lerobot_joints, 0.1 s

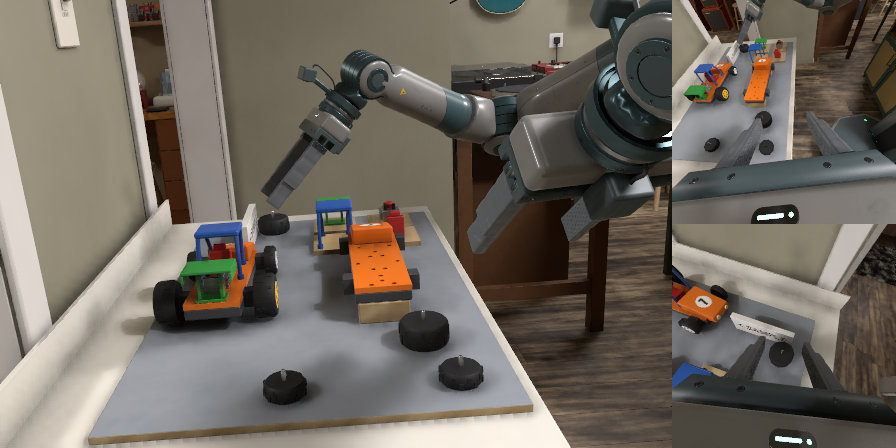R joints 32 55 -16 103 -131 74 19, 712 -492 76, 69 2 -72, 2 -100 0, 68. L joints 48 36 -31 116 -85 86 -28, 538 79 154, -1 -77 -64, -100 1 0, 82. Torso joints 619. Camera 813 598 343, -18 -94 -29, -98 21 -7
{"right_j1.pos": 31.9, "right_j2.pos": 54.9, "right_j3.pos": -15.7, "right_j4.pos": 103.4, "right_j5.pos": -131.1, "right_j6.pos": 73.7, "right_j7.pos": 19.5, "right_grip.pos": 53, "left_j1.pos": 48.4, "left_j2.pos": 36.1, "left_j3.pos": -30.8, "left_j4.pos": 115.9, "left_j5.pos": -84.9, "left_j6.pos": 85.8, "left_j7.pos": -27.6, "left_grip.pos": 64, "t1.pos": 618.8}

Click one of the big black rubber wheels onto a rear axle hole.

{"right_j1.pos": 31.7, "right_j2.pos": 54.7, "right_j3.pos": -15.8, "right_j4.pos": 103.2, "right_j5.pos": -131.4, "right_j6.pos": 73.3, "right_j7.pos": 19.4, "right_grip.pos": 53, "left_j1.pos": 48.5, "left_j2.pos": 36.1, "left_j3.pos": -30.8, "left_j4.pos": 115.9, "left_j5.pos": -84.8, "left_j6.pos": 85.8, "left_j7.pos": -27.6, "left_grip.pos": 64, "t1.pos": 618.7}
